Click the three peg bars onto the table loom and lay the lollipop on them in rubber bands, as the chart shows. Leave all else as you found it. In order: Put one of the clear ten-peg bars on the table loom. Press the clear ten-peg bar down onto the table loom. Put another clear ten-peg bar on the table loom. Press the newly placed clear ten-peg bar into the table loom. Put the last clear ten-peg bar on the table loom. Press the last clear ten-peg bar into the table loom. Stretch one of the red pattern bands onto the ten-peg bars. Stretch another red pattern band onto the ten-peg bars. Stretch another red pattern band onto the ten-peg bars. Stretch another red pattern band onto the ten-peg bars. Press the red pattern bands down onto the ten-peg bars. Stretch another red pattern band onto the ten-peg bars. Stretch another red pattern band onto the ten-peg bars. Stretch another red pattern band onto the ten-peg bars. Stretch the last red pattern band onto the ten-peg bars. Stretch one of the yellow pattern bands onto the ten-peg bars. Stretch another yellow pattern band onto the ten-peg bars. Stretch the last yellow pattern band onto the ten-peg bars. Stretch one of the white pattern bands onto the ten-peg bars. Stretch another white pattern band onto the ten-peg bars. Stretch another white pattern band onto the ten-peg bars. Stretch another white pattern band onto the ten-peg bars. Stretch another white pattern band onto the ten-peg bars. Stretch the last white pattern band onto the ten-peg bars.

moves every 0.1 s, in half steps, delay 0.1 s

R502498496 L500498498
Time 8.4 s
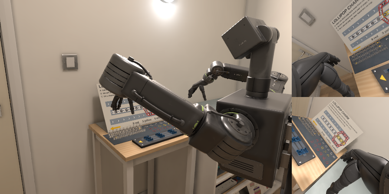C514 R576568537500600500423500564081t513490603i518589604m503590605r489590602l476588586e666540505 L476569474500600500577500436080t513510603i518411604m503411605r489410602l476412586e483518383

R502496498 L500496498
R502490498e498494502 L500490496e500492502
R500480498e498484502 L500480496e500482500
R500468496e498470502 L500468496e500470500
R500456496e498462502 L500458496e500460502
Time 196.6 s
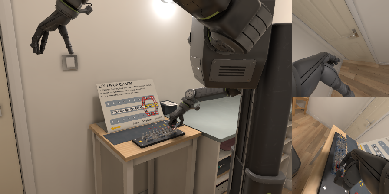C514 R543607514500600500403500475006t514526590i515554592m505536562r492534554l482533550e619535483 L429503412500600500600500492080t513510603i518411604m503411605r489410602l476412586e487451342

R506490492r500500501
R504484496r500500501
R502474498
R502470500
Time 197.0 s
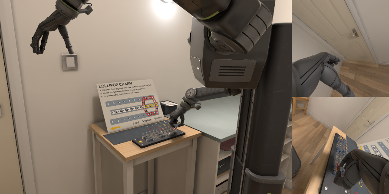C514 R543605513500600500403500475006t514526590i515553592m505536562r492534555l482533550e620534482 L429503412500600500600500492080t513510603i518411604m503411605r489410602l476412586e487451342

R502472500
R502478498
hold
hold
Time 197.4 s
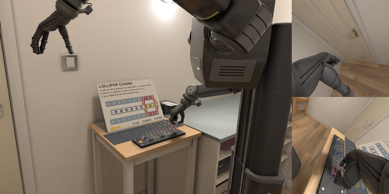C514 R543601513500600500403500475006t514526590i515553592m505536562r492534556l482533550e621532482 L429503412500600500600500492080t513510603i518411604m503411605r489410602l476412586e487451342

hold
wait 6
R492500508
R482500520
R463502543498498500500
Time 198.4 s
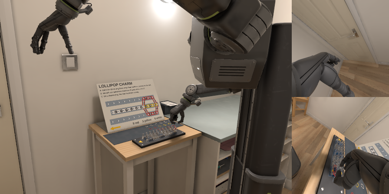C514 R543601514500600499403500475006t514526590i515553592m505536562r492534556l482533550e622531482 L429503412500600500600500492080t513510603i518411604m503411605r489410602l476412586e487451342

R445504563496498498500
R431508581494496498500
R423508589494496498500
R425506585
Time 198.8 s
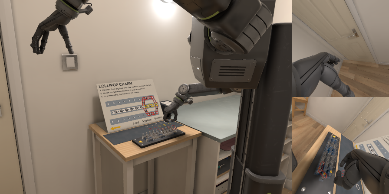C514 R534602524501600497404500473006t514526590i515553592m505536562r492534556l482533550e615536493 L429503412500600500600500492080t513510603i518411604m503411605r489410602l476412586e487451342

R433504575496498498500
R445508563
R455514551
R467528539500498500500
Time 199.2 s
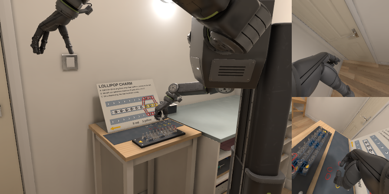C514 R522604537502600493404500472006t514526590i515553592m505536562r492534556l482533550e603540507 L429503412500600500600500492080t513510603i518411604m503411605r489410602l476412586e487451342

R474536528
R484536518
R490528510
hold
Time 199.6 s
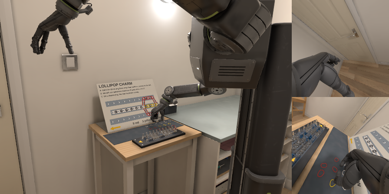C514 R518610542502600493404500471006t514526590i515553592m505536562r492534556l482533550e595543511 L429503412500600500600500492080t513510603i518411604m503411605r489410602l476412586e487451342

hold
hold
R502500498
hold
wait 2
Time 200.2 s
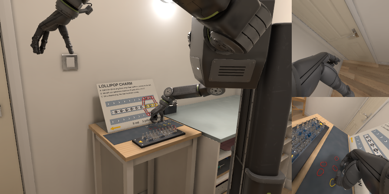C514 R518611542502600494404500471006t514526590i515553592m505536562r492534556l482533550e594544511 L429503412500600500600500492080t513510603i518411604m503411605r489410602l476412586e487451342

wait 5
R500496496
hold
hold
R502498498
hold
hold
R502508498500506500500t500502500i500498500
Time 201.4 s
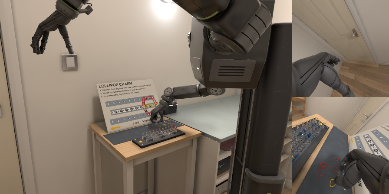C514 R518611542502600494404500471006t514526590i515553592m505536562r492534556l482533550e594544511 L429503412500600500600500492080t513510603i518411604m503411605r489410602l476412586e487451342

R500518496500510500500t501502499i501497499r500500499
R500528494500512500500t500501500i500498500r500499500
R498530494500510500500i500498499
R500528496500508500500t500502499i500497498m500500499r500500499l500500499
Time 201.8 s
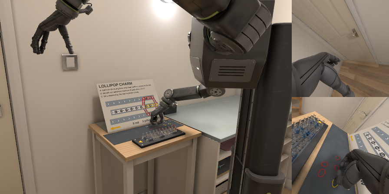C514 R517614541502600493403500476003t515528590i515551592m505536562r492534555l482533550e593545510 L429503412500600500600500492080t513510603i518411604m503411605r489410602l476412586e487451342

R500522496t500500501i500499500m500500501r500501500l501500500
Rt500501499i500498499m500500499r500501499
R502506498t500501501i500500501m500500501r500500501l500500501
Rt500501500i500499500
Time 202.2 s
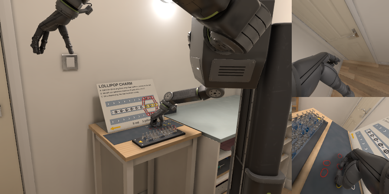C514 R517618541502600493402500478001t515529590i515549591m505536562r492534555l483533550e592547508 L429503412500600500600500492080t513510603i518411604m503411605r489410602l476412586e487451342

Rt500504499i500497499m500500498r500500498l500500498
Rt500501500i500499500m500501500r499500500l501500500
Rt500503499i500497499m500500499r500500499l500500499
Rt500499501i500501501m500500502r500500501l500500501
Rt500501501i500499501r500500501
Rt500503501i500496501
R502498498
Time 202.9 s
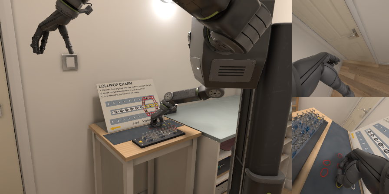C514 R517618541502600493402500478000t515532590i516548591m505536562r492534555l482533550e592547508 L429503412500600500600500492080t513510603i518411604m503411605r489410602l476412586e487451342

Rt500504500i501495500
Rt500504500i501495499
Rt500504500
Rt500504500i501495499
Rt500501499i500498499
Rt500504497i500495497m500500498r500500498l500500499
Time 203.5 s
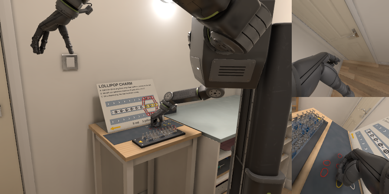C514 R517617541502600493402500478000t515535592i517544593m505536563r492534556l482533550e592547508 L429503412500600500600500492080t513510603i518411604m503411605r489410602l476412586e487451342

Rt500505496i500494496m500500497l501500498
Rr500500497
Rt501506497m500500497l501500498
Rm500500497r500500498l500500498
Rr500500498l500500498
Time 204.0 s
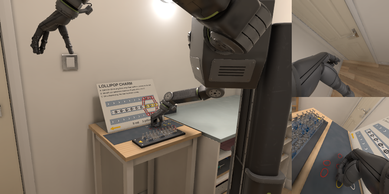C514 R517618541502600493402500478000t514535591i516543592m505536559r492534553l483533548e592547508 L429503412500600500600500492080t513510603i518411604m503411605r489410602l476412586e487451342

Rm500500497r500500498l500500498
Rr500500498
Rm500500498r500501498l500501498
R502498500m500501498
R502492500
R500488498r500501499l500501499
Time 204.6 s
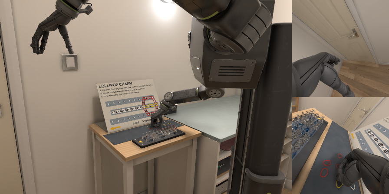C514 R517618541502600493402500478000t514535591i516543592m505537555r492534549l482534545e592547508 L429503412500600500600500492080t513510603i518411604m503411605r489410602l476412586e487451342

R496484498
R492484496
R488486496
R488490494
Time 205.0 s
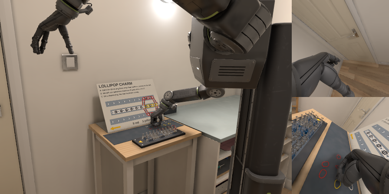C514 R517616541502600493402500478000t514535591i516543592m505537554r492535549l482535544e592546509 L429503412500600500600500492080t513510603i518411604m503411605r489410602l476412586e487451342

R488494494
R490498496
R494502496
R498504498
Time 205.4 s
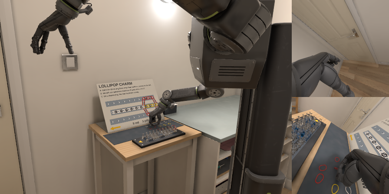C514 R514615540502600493402500478000t514535591i516543592m505537554r492535549l482535544e591547509 L429503412500600500600500492080t513510603i518411604m503411605r489410602l476412586e487451342

hold
hold
hold
hold
Rt501504498i501497498m500500502r500500501l500500501
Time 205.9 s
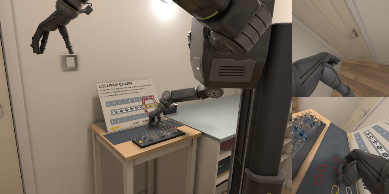C514 R514615540502600493402500478000t514535591i516543592m505537554r492535549l482535544e591547509 L429503412500600500600500492080t513510603i518411604m503411605r489410602l476412586e487451342

Rt500500499i500501499m500501503r500499504
Rt500497499i499504499m500499504r500498504l500499503
Rm500500505l500499503
Rt500497500m500500503r500499503
Rm500500502r500500502
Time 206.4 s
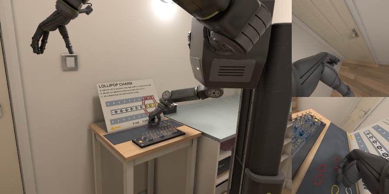C514 R514615540502600493402500478000t514532590i516547591m506537559r492533553l482534547e591547509 L429503412500600500600500492080t513510603i518411604m503411605r489410602l476412586e487451342

Rm500500502r500501503l501499503
hold
hold
Rt500503500i500497500m500500501
Rt500505500i500496500
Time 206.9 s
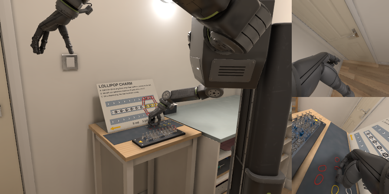C514 R514615540502600493402500478000t514531590i515547591m506537561r492534556l482533550e591547509 L429503412500600500600500492080t513510603i518411604m503411605r489410602l476412586e487451342

Ri500496500
Rt500504500i501496500
Rt500504500i501495499
Rt500505499
Rt500502499i500498499
Rt500505497i500495497r500500499
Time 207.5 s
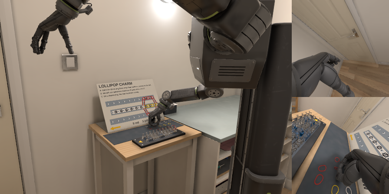C514 R514615540502600493402500478000t515535592i516544593m506537562r492534556l482533550e591547509 L429503412500600500600500492080t513510603i518411604m503411605r489410602l476412586e487451342

Rt501507495i501492495m500500497r500500497l500500498
R502496498t501508495i502492495
R502492498l501500498
R502484498m500500497r500500498l501500498
R502476498r500500498
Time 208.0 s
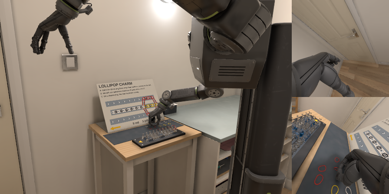C514 R514615540502600493402500478000t514535592i516544593m506537559r492534553l483533548e591547509 L429503412500600500600500492080t513510603i518411604m503411605r489410602l476412586e487451342

R500472498m500500497r500500498l500500498
R502470498m500500497r500500498l500500498
R500474498r500500498
R502482498m500500498r500500498l500500498
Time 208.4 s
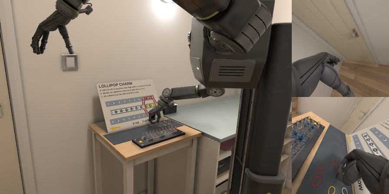C514 R514611540502600493402500478000t514535592i516544593m506537555r492534551l483533546e593546510 L429503412500600500600500492080t513510603i518411604m503411605r489410602l476412586e487451342

Rm500500498r500500498l500501498
R502494500
Rm500501499r499501498
Rl500501499
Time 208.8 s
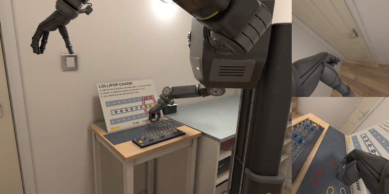C514 R514609540502600493402500478000t514535592i516544593m506537553r492534549l482534544e593545510 L429503412500600500600500492080t513510603i518411604m503411605r489410602l476412586e487451342

hold
Rr500501499
Rl500501500
Rr500501500
Rr500501500
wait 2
R504488492502496502500
R510478484502492502500
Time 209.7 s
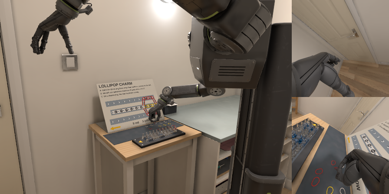C514 R514609540502600493402500478000t514535592i516544593m506538553r492536547l482535543e593545510 L429503412500600500600500492080t513510603i518411604m503411605r489410602l476412586e487451342

R516464472502488502500
R519458462502484502500
R525462452502482502500
R529472442504480502500e538486479
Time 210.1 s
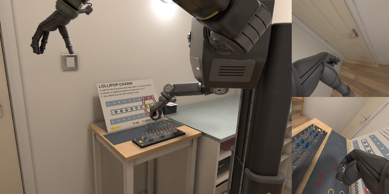C514 R516604537501600494404500473000t514535592i516544593m506538553r492536547l482535543e597543510 L429503412500600500600500492080t513510603i518411604m503411605r489410602l476412586e487451342

R537484427504476502500e542488469
R545494413504474502500
R551498405504472502500
R550500403504472502500
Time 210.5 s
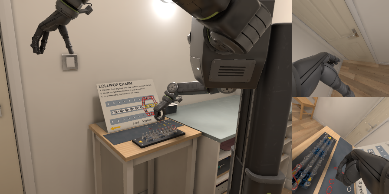C514 R521601526501600497408500461000t514535592i516544593m506538553r492536547l482535543e605540505 L429503412500600500600500492080t513510603i518411604m503411605r489410602l476412586e487451342

R547500411502474502500
R539502425502478500500
R529508446500484500500
R521514462500488500500
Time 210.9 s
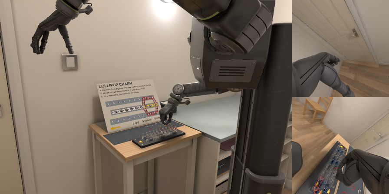C514 R529601512500600500415500447000t515535592i516544593m506538553r492536547l482535543e612536499 L429503412500600500600500492080t513510603i518411604m503411605r489410602l476412586e487451342

R516520478
R510524490
R510520498
R510514502
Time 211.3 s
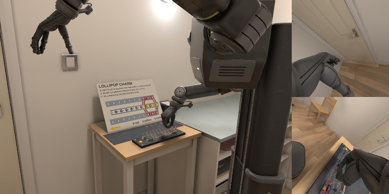C514 R532604507500600500418500443000t515535592i516544593m506538553r492536547l482535543e614536497 L429503412500600500600500492080t513510603i518411604m503411605r489410602l476412586e487451342

R510508504
R510504504
R510502502
R512502500
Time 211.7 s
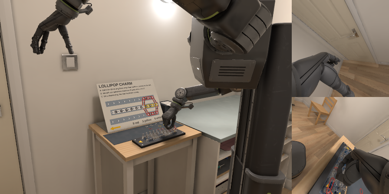C514 R533606507500600500418500443000t515535592i516544593m506538553r492536547l482535543e614536496 L429503412500600500600500492080t513510603i518411604m503411605r489410602l476412586e487451342

R512504498
R510504498
R504504506
R498502512
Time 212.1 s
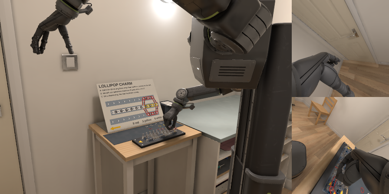C514 R534607507500600500418500443000t515535592i516544593m506538553r492536547l482535543e615535496 L429503412500600500600500492080t513510603i518411604m503411605r489410602l476412586e487451342

R496500516
hold
R504500506
R512498502
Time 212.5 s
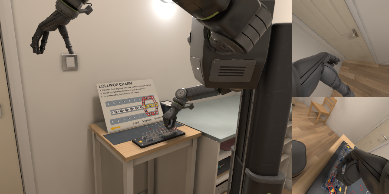C514 R534607510500600500418500443000t515535592i516544593m506538553r492536547l482535543e614536497 L429503412500600500600500492080t513510603i518411604m503411605r489410602l476412586e487451342

R520498502
R524498500
R526500502
R526500506
